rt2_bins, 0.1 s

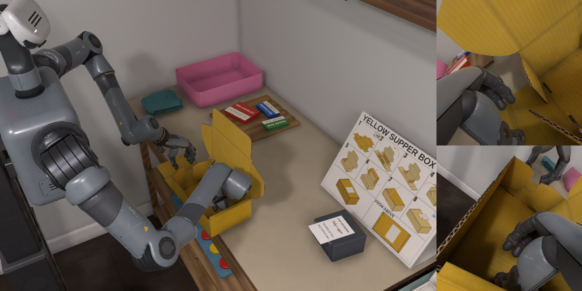R 487 -86 19, -1 -2 -100, 3 100 -2, 35, tips 17 22 123, 26 73 125, 6 73 124, -15 73 121. L 466 170 62, 1 -1 -100, -100 -8 -1, 41, tips 17 -18 123, 26 -75 125, 6 -76 124, -15 -76 121. Base. Camera 38 -1065 1123, 34 72 -61, 88 -46 -6

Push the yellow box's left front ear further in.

0 128 128 128 128 128 128 152 128 128 128 128 128 128 128 128 128 128 128 128 130 119 127 130 129 130 125 128 133 128 129 123 128 128 123 128 128 123 128 128 128 128
